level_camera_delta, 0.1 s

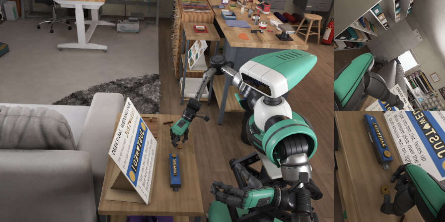R 125 1011 1259, 2 100 0, -71 1 -70, 20, tips 17 22 107, 17 71 108, 6 43 74, -10 40 66, -21 39 60. L 220 652 676, -71 -11 69, 70 -1 71, 96, tips 15 12 123, 21 -106 124, 4 -106 125, -13 -107 122, -28 -104 102. Base. Camera 1029, 3 54 84, 100 -6 0

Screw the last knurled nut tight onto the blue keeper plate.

R500502500500500500499t500500500m500500499r499500500l500500499 L500500500 B500500500
